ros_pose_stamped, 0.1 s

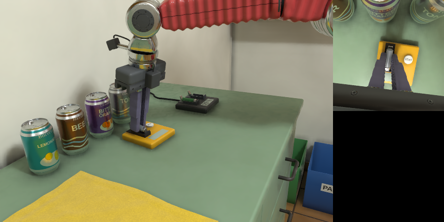R 327 757 44, 16 13 -98, 62 -79 0, 12. Camera -368 846 365, 90 -21 -38, -26 -97 -6
pose: {position: {x: 0.3273, y: 0.7572, z: 0.0436}, orientation: {x: -0.940, y: -0.325, z: -0.097, w: 0.033}}
gripper: {position: 0.0125}

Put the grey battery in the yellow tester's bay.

pose: {position: {x: 0.3275, y: 0.7571, z: 0.0429}, orientation: {x: -0.940, y: -0.325, z: -0.097, w: 0.033}}
gripper: {position: 0.0275}
